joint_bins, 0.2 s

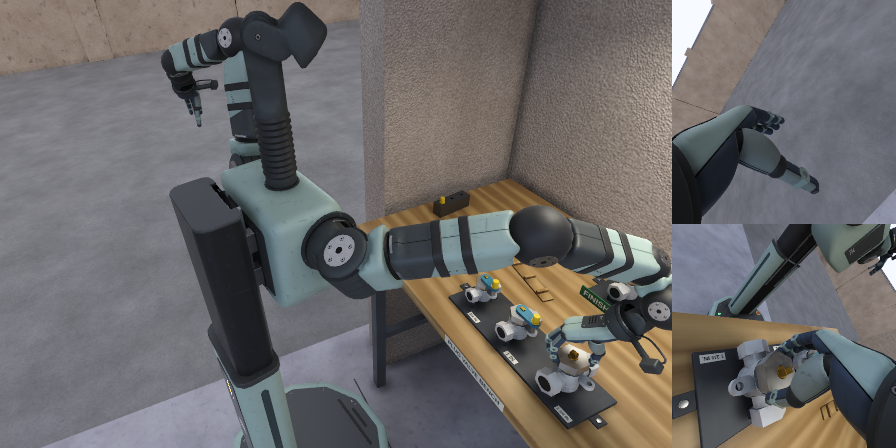R joints 122 43 4 60 68 -84 148, 383 -477 88, -1 0 -100, -43 90 0, 47, tips 2 8 103, 23 65 105, 8 69 106, -9 36 46. L joints 167 10 -115 111 -43 -23 -7, 74 628 320, 0 3 -100, -31 -95 -3, 81, tips 13 10 103, 18 -89 104, 3 -89 105, -11 -90 102. Torso joints 719. Base. Camera -239 -703 810, 41 70 -58, 84 -54 -7

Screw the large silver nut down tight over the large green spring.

127 128 127 127 127 127 128 145 128 128 128 127 129 128 128 128 128 128 128 128 128 127 128 129 128 128 128 255 128 128 128 128 128 128 128 128 128 128 128 128 128 128 128 128
